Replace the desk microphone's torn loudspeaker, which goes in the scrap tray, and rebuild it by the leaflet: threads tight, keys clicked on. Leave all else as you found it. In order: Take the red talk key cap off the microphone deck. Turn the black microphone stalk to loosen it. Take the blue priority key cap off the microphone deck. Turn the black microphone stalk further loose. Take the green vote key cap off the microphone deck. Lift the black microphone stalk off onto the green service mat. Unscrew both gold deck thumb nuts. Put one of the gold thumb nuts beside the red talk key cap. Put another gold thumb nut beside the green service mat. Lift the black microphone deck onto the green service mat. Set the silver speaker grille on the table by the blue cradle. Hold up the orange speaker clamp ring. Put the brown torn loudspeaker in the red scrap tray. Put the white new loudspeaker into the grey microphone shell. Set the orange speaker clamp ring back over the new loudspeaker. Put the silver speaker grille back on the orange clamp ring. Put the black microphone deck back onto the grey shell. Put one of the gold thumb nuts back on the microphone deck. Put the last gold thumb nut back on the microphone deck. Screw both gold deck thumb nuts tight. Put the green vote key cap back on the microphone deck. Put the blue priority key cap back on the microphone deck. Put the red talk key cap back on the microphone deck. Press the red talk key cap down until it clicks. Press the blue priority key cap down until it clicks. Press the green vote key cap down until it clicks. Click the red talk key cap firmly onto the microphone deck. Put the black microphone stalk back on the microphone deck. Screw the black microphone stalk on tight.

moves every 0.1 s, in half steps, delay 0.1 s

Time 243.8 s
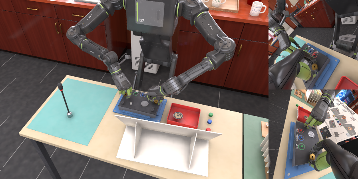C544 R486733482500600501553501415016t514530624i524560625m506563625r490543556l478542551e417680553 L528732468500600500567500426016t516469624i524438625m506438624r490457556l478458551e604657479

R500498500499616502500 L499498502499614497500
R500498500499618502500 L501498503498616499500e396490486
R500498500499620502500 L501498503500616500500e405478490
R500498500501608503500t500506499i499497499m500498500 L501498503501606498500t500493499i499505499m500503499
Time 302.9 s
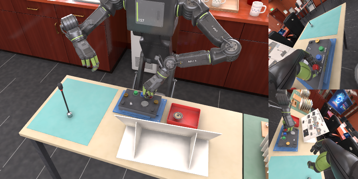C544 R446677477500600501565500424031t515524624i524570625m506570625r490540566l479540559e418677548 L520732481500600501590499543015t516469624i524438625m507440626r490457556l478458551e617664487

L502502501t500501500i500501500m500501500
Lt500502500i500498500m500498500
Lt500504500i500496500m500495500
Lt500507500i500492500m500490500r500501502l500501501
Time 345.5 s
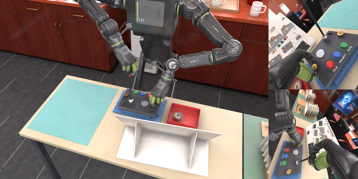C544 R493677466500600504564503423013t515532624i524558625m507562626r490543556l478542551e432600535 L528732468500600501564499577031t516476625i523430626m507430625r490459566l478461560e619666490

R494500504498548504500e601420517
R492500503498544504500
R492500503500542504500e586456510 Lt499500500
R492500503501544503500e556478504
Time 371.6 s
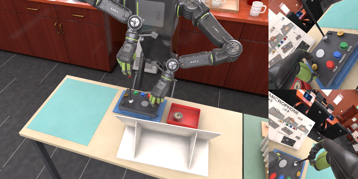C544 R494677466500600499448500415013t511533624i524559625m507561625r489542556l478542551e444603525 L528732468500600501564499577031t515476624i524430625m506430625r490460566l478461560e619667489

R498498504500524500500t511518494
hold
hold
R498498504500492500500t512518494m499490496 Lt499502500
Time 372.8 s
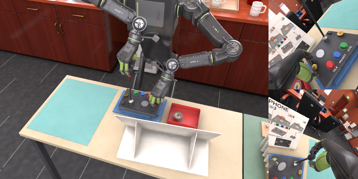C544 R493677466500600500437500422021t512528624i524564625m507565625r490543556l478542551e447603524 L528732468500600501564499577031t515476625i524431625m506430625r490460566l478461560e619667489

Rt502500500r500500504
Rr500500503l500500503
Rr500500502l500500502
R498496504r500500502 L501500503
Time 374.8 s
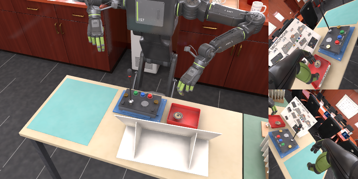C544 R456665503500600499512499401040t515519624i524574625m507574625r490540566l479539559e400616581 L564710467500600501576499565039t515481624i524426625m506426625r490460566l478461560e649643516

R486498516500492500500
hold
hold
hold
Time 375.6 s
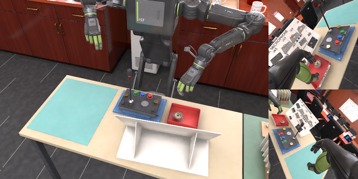C544 R453665506500600500518500402040t515519624i524574625m507574625r490540566l479539559e398621588 L564710467500600501576499565039t515481624i524426625m506426625r490460566l478461560e649644515

hold
hold
hold
hold
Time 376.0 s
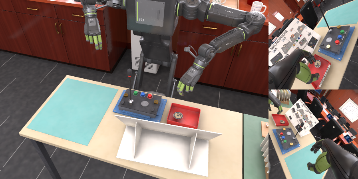C544 R453665506500600500518500402040t515519624i524574625m507574625r490540566l479539559e398621588 L564710467500600501576499565039t515481624i524426625m506426625r490460566l478461560e649644515

done
